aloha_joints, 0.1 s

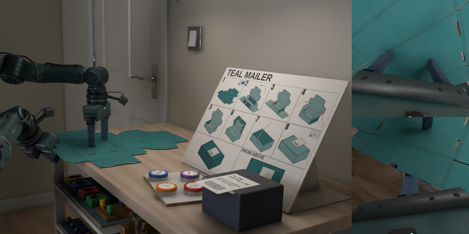R joints 17 35 -60 122 6 -59 37, 387 -36 836, 59 42 -69, 58 -82 0, 0. L joints 66 3 -72 56 61 -89 5, 546 12 865, 1 0 -100, -70 -72 0, 89. Torso joints 431. Base. Camera 44 -1301 1204, 51 84 -18, 86 -52 1
[1.150, 0.060, -1.253, 0.984, 1.064, -1.557, 0.085, 0.81, 0.296, 0.613, -1.055, 2.135, 0.107, -1.031, 0.644, 0.00, 0.431, 0.000, 0.000, 0.000]

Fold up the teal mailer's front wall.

[1.139, 0.056, -1.263, 0.981, 1.057, -1.549, 0.089, 0.82, 0.349, 0.602, -1.031, 2.173, 0.167, -1.098, 0.626, 0.00, 0.430, 0.000, 0.000, 0.000]
